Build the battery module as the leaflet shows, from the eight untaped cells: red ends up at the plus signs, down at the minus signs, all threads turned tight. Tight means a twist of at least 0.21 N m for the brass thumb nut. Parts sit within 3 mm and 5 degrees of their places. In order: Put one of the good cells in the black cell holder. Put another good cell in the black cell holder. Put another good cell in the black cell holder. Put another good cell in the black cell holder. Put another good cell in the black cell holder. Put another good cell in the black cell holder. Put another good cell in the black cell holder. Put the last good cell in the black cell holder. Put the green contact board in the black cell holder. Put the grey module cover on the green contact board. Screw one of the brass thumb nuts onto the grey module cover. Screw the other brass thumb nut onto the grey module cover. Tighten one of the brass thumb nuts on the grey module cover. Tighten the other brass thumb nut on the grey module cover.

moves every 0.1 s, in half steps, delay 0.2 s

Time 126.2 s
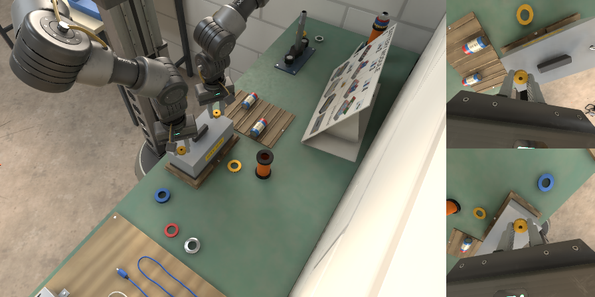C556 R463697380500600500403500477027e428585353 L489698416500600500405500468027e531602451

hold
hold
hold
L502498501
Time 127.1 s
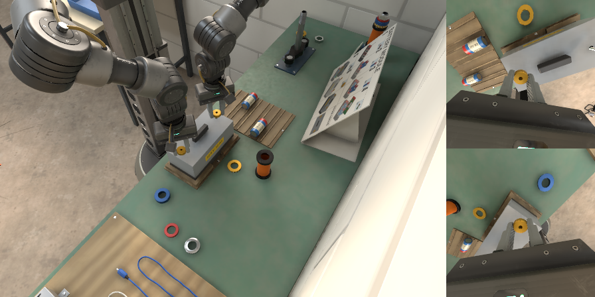C556 R463698380500600500403500477027e428585353 L490697416500600500405500468027e531602451

R499508515 L497508514
R496518528 L494518528
R497524531 L493524530
R498522523 L496522522
R498518510 L496518511
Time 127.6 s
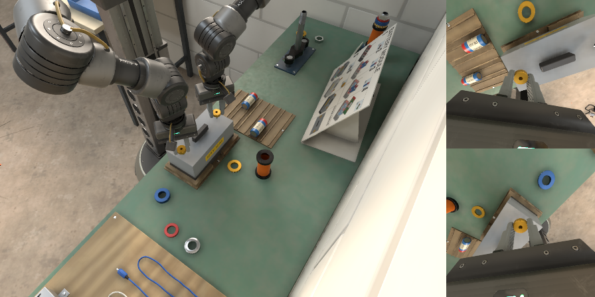C556 R463699382500600500403500477027e429586354 L489699418500600500405500468027e532603452

R497516503 L499516504
R498510499
L500504500
hold
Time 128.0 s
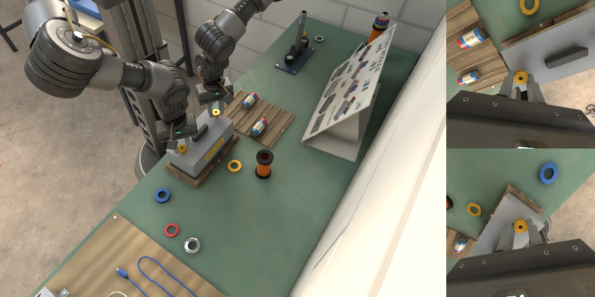C556 R462703385500600500403500477027e430590355 L488703421500600500405500468027e532607453

hold
hold
R500506500 L500506500
R500512500500506500500 L500512500500508500500
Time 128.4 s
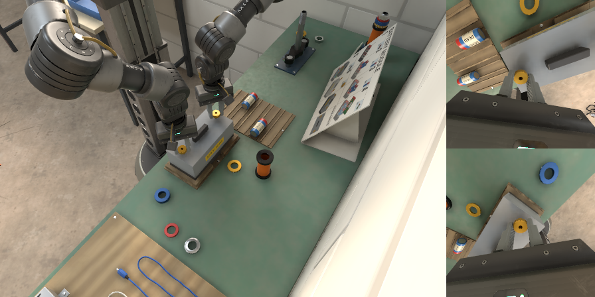C556 R462704385500600500403500477027e430591355 L489704421500600500405500468027e532607453

R499512502500544500500 L499510502500546500500
R501504503500586500500e474534497 L499504502500586500500e491474484
R499504502500610500500 L499502502500608500500
R499502502500616500500 L500502500500614500500e493480489
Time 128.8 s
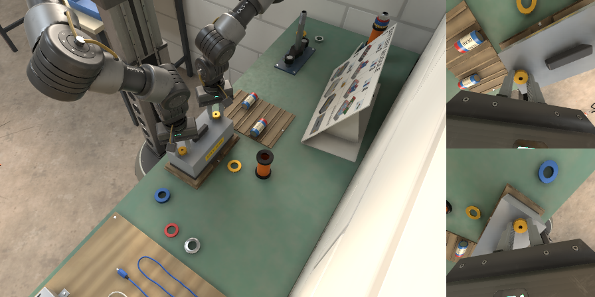C556 R462705385500600500401500488027e430593355 L488705421500600500402500480027e531607453

R499502502500614500500 L498502499498614499500e498500499
R499502502500614500500 L497502501498614499500
R499502502500616500500 L497502501500616500500e498500499
R499502502500616500500 L497502501500614500500e498500499
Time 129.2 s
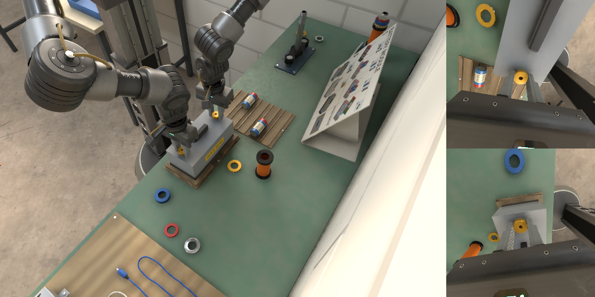C556 R462705385500600500421500561027e425599354 L489706421500600500416500555025e530603451

R499502502500616500500 L497502501500614500500e499504502
R499502504500616500500 L497502503500616500500e499506502
R499502504500614500500 L497502503500614500500e498502499
R499502504500616500500 L497502503500614500500e500500500
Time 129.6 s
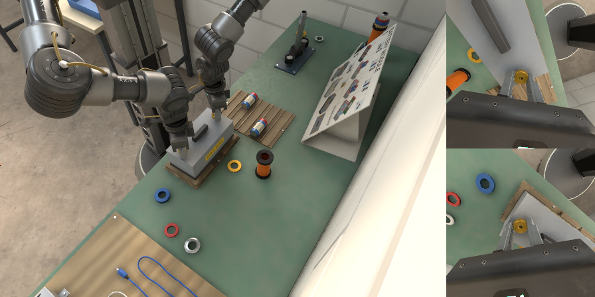C556 R462705385500600500491500600027e421603354 L489706421500600500483500599025e530602450

R499502504500616500500 L496500505499616502500e501506503
R499502504500618500500e490516503 L496500505499616502500e501504503
R499502504500616500500 L496500505499614502500e500500500
R499502504500614500500 L498500506499614502500e502500501
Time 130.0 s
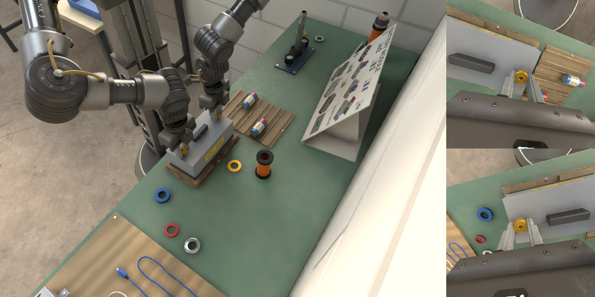C556 R462705385500600500566500575027e418607355 L489706420500600500560500580025e530603450

R499502504500616500500 L498500506499614502500e505504504
R500502504500616500500 L498500506499614502500e503504503
R500502504500618500500 L500500506499616502500e502502501
R500502504500614500500 L500500506499614502500e504502501
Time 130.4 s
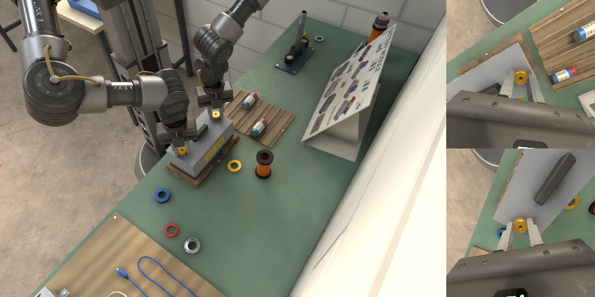C556 R462706385500600500600500505027e416610355 L489706420500600500599500512025e530603450

R500502504500616500500e497512503 L500500506500616500500e503504503
R500502504500616500500e502498501 L502500507500614500500e503504503
R500502504500618500500e504494500 L502500507500616500500e502496501
R500502504500614500500 L502500505500614500500e502498501
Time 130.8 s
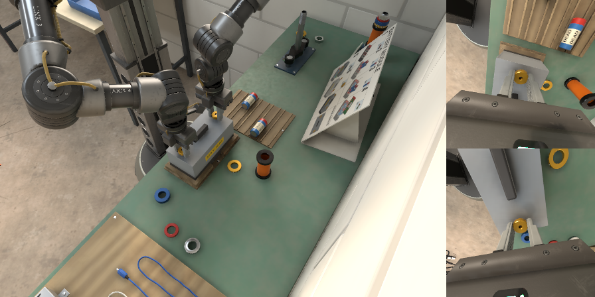C556 R462706385500600500572500431027e414613356 L488706420500600500577500436025e530603450

R500502504500614500500e502502501 L502500505500614500500e503504503
R501502503500616500500e502500501 L502500505500616500500e502500501
R501502503500616500500 L503500503500614500500
R501502503500610500510 L503500503500608500511
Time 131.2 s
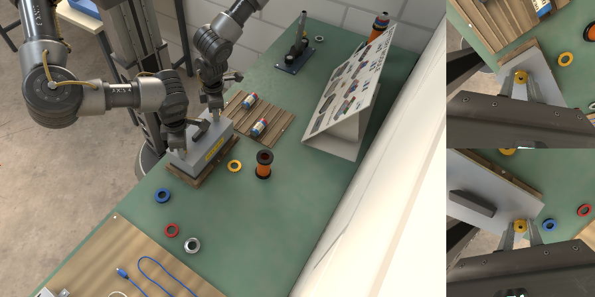C556 R462706385500600500499500400027e415613356 L488706421500600500506500400025e530603450

R501502503500572500509 L503500503500570500500
R501502503500530500500 L504500501500528500500
L502500501
hold
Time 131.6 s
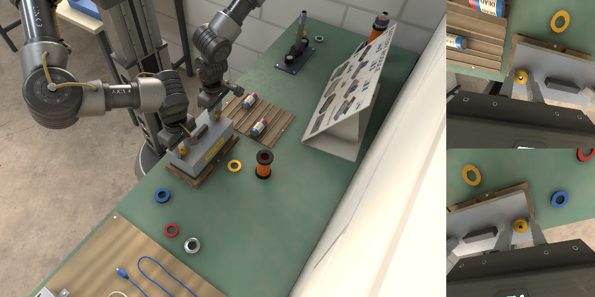C556 R462706385500600500435500424036e414615357 L488706421500600500441500419028e528599449

hold
hold
hold
hold
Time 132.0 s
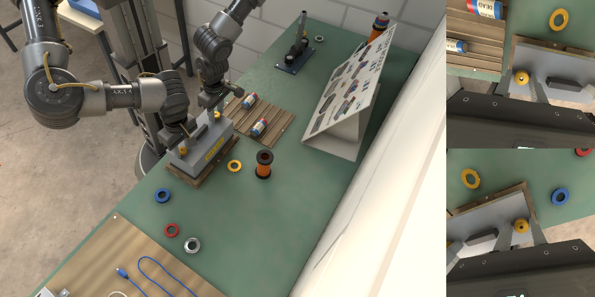C556 R462706386500600500433500426036e414615357 L489706421500600500439500421036e528599449

hold
R500500500500456500500e506488496 L500500500500454500500
R500500500500412500500 L500500500500410500500
R500498500500388500500 L499500502500386500500
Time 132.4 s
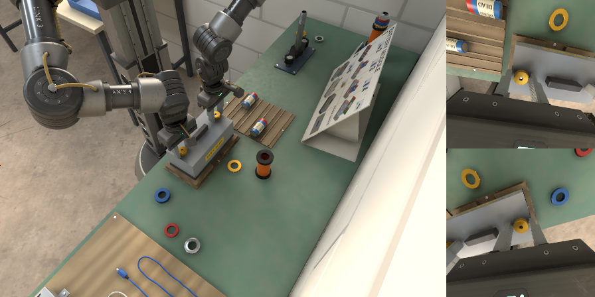C556 R462706386500600500434500425036e414615357 L488706421500600500440500420036e528599448

R502498501500388500500 L502500501500384500500
R500500500500390500500e513478494 L502500501500386500500
R500500500500388500500 L502500501500386500500
R500500500500388500500 L500500500500386500500
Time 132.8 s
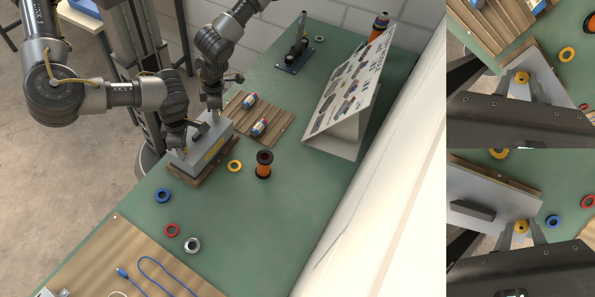C556 R462706385500600500505500400036e415612356 L488706421500600500516500401036e531605452

R499500502500388500500 L498500499500384500500
R499500502500390500500e514480497 L500502500500386500500e499516508
R500498500500388500500 L500500500500386500500e499506502
R500498500500388500500 L500500500500384500500e500500500
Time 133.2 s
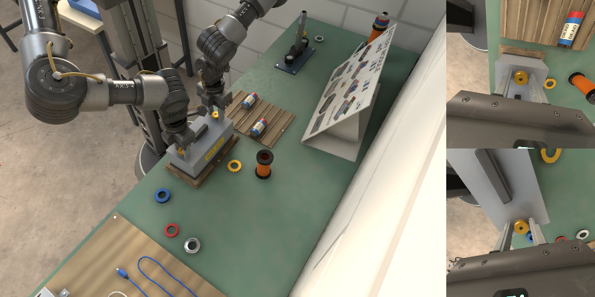C556 R462706386500600500574500433036e418608355 L488706421500600500582500443036e532612455

R500500500500388500500 L499500502502384501500e499498497
R500500500500386500500 L500500500502384501500e498500499
R500500500500386500500 L500498500500384500500e499498497
R500500500500388500500 L500500500500384500500
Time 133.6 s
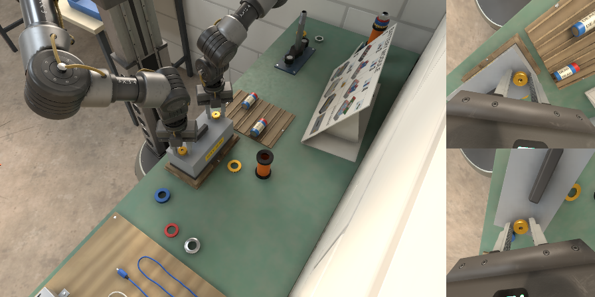C556 R462706385500600500600500506036e421604354 L488706421500600500598500521036e532612456

R500500500500388500500 L500500500500384500500e498502499
R499500502500390500500 L500500500502386501500e498500499
R499498502500390500500 L500498500502386501500e497496497
R500498500500388500500e508488501 L499500502502386501500e499498497
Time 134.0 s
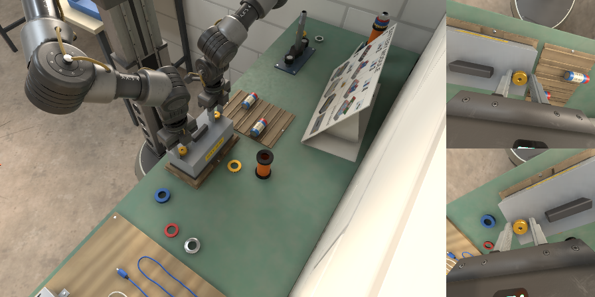C556 R462706385500600500565500576036e424600354 L488706421500600499551501586036e532613456

R500500500500388500500 L500500500501386498500e498500499
R500500500500390500500e504494500 L500500500501386498500e499498497
R500500500500390500500e496502499 L500500500500386500500e500500500
R500500500502388501500 L499500502500384500500e502498501
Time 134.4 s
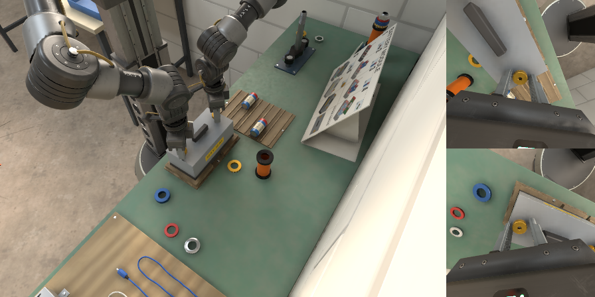C556 R462706386500600500492500600036e427597355 L488706421500600500473500596036e532613456

R500500500500388500500e496502499 L499500502502384501500e500498500
R500498500500388500500 L500500500502386501500e500500500
R499500502500388500500e502496501 L501500498500384500500e502500501
R502500501500388500500 L500500500500386500500e500508504
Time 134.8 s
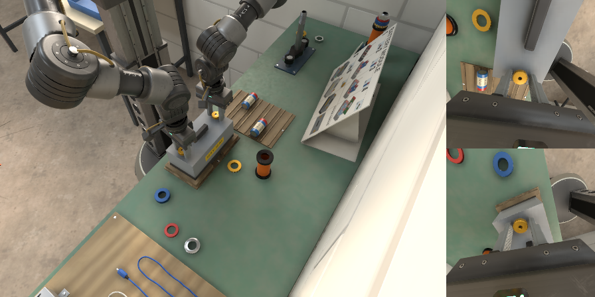C556 R462706385500600500424500565036e427596355 L488706421500600500411500546036e532613456

R500500500500396500464 L500500500500394500464
R499498497500432500500 L502498501500430500500
R499498497500482500500 L503498499500480500500
R500498500502542501500 L503498499500542500500
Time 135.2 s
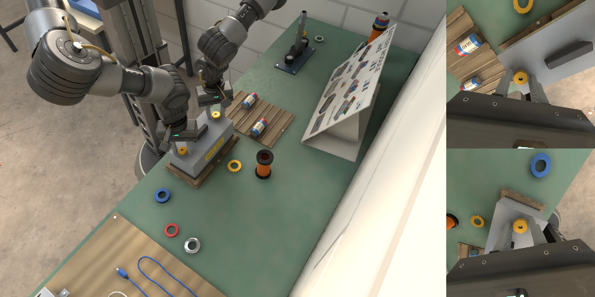C556 R462706385500600500400500495032e429594355 L488706421500600500404500472034e532614457

R498498499502590501500 L503498499500590500500e501470485
R498498499500614500500 L502498501500614500500
R498498499500618500500 L502498501498618499500
R498498499500618500500 L502498501498620499500e496462482
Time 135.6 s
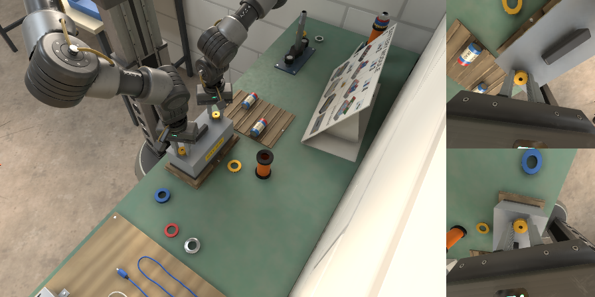C556 R462706385500600500405500530027e427596354 L488706421500600500400500506025e532613456

R498498499499616502500 L502498501498620499500
R498498499499616502500e489516500 L502498501498620499500
R498498499500618500500 L502498501498620499500e497480490
R498498499500618500500 L502498501498620499500
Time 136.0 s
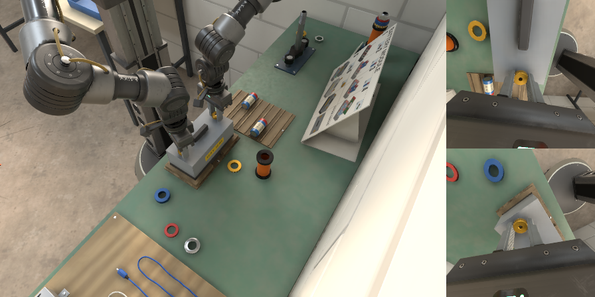C556 R462706385500600500458500591027e423600354 L488706421500600500437500577025e531606452

R498498499499616502500 L502498501498616499500e501492498
R500498500499618502500 L502498501498618499500e502498501
R500498500500616500500 L502498501498618499500e502500501
R499498502500618500500 L502498501498620499500e502498501
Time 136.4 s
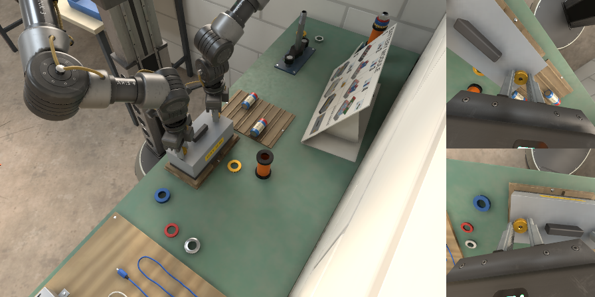C556 R462706385500600500539500592027e420604354 L488706421500600500515500599025e530602450

R499498502500616500500 L502498501498618499500e504498501
R499498502500618500500 L502498501497618501500e504498501
R499498502500616500500 L502496501497616501500e506498502
R499498502500618500500 L502496501497618501500e506500502
